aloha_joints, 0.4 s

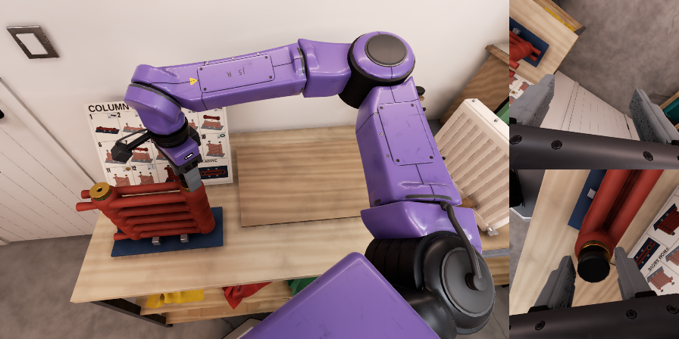R joints 114 34 76 105 77 102 -65, 460 -85 271, 0 0 -100, 98 19 0, 50. L joints 169 1 -19 86 33 -100 12, 469 372 460, 0 0 -100, 0 100 0, 94. Torso joints 835. Base. Head -33 52. Camera 114 -41 695, 52 -34 -78, -54 -84 0
[2.956, 0.026, -0.330, 1.507, 0.573, -1.744, 0.204, 1.00, 1.990, 0.593, 1.328, 1.831, 1.348, 1.789, -1.140, 0.53, 0.835, 0.000, 0.000, 0.000, -0.574, 0.902]

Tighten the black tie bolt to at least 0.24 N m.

[2.954, 0.027, -0.330, 1.506, 0.573, -1.745, 0.204, 1.00, 2.032, 0.582, 1.281, 1.827, 1.398, 1.750, -2.040, 0.53, 0.835, 0.000, 0.000, 0.000, -0.572, 0.901]
